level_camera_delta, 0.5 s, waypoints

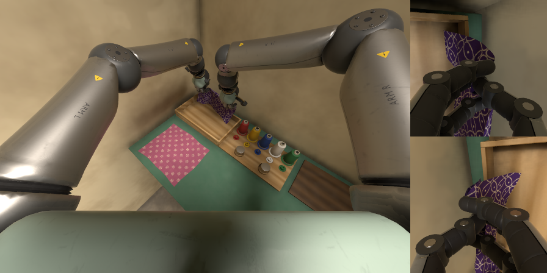R 134 500 546, 22 90 38, -63 43 -65, 0, tips 0 -1 143, 23 -11 142, 0 12 150, -23 -10 141. L -5 501 676, 16 88 45, 66 -44 61, 0, tips 0 2 143, 23 8 142, 0 -12 150, -23 8 142. Base. Head 0 56. Camera 1456, 0 83 56, 100 0 0

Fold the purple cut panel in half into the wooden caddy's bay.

R500497500501500500500t500516490i500500500m500479491r500499499 L500498500500500500501t500483489i500501500m500521491r500503499 B500500500
